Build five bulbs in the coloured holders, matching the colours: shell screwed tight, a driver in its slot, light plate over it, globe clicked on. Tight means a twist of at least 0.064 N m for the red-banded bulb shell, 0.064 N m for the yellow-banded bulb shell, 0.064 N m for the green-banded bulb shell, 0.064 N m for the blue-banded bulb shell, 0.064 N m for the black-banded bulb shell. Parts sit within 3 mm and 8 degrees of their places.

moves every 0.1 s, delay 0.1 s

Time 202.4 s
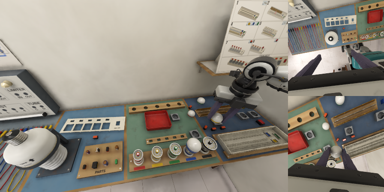C543 R584600316501600501593500462047e632536257 L407526269500600500600500510128e378490208 E494543

R441492474e487497527
R441494473e481496532
R441496473e475498538
R441498474e470497541
R440499474
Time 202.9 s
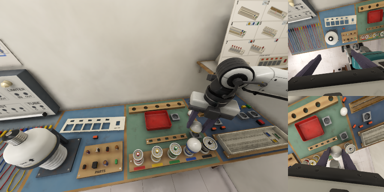C543 R549596301501600500593499462047e620534279 L407526269500600500600500510128e378490208 E494543

R440502474
R441507474
R445512475
R451517477e448506529
R466519485
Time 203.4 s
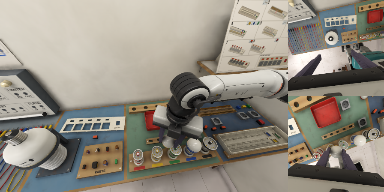C543 R518601287501600500593499463047e591535300 L407526269500600500600500510128e378490208 E494543

R482517493
R493511497
hold
hold
hold
hold
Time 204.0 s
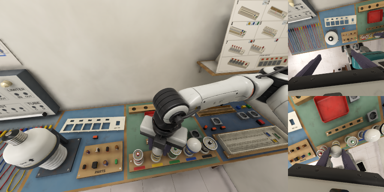C543 R513606285500600500593500463047e587538302 L407526269500600500600500510128e378490208 E494543

R501506501
R501512502
R500513501
R500511500
R500508500
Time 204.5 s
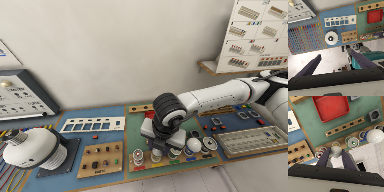C543 R514611285500600500593500463047e587540302 L407526269500600500600500510128e378490208 E494543

R500506500
R500505500
R500504500
R500503500
hold
hold
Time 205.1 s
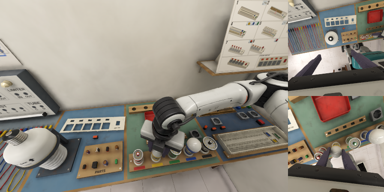C543 R513613285500600500593500463047e587542302 L407526269500600500600500510128e378490208 E494543

R500501500
R500499500
R500498500
hold
hold
R500498500500500499514
R500498500500500499511
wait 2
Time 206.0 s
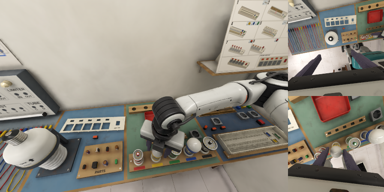C543 R513613285500600500593500462061e587542302 L407526269500600500600500510128e378490208 E494543

R500496500
R500487500
R501478501
R502472502
R510475509499507501500
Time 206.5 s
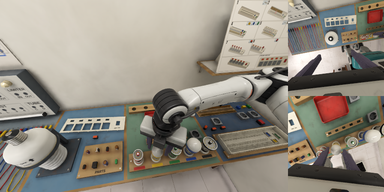C543 R514605286500600500593500463058e587539302 L407526269500600500600500510128e378490208 E494543

R522482521498518501500
R534490532496531502500
R540498538495541504500
R542503541496546505500e548503466
R542505542497547505500e542501465
